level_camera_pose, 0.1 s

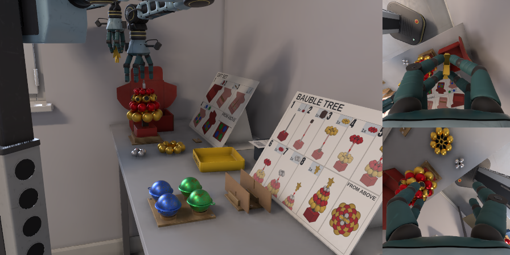R -191 128 1240, 0 100 0, -36 0 -93, 96, tips 19 -56 131, 19 56 131, -19 56 131, -19 -55 131. L -332 38 1522, 0 100 -1, 13 1 99, 5, tips 19 12 130, 19 -9 130, -19 -12 130, -19 10 130. Base. Camera 1168, 0 25 97, 100 0 0
R452532560500600500464500407096t500500500i500500500m500500500r500500500 L417509631500600499513501599005t500500500i500500500m500500500r500500500 B500500500

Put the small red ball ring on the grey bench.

R452526570500600500461500408096 L417509631500600499513501599000t500475486i500538470m500539471r500462471
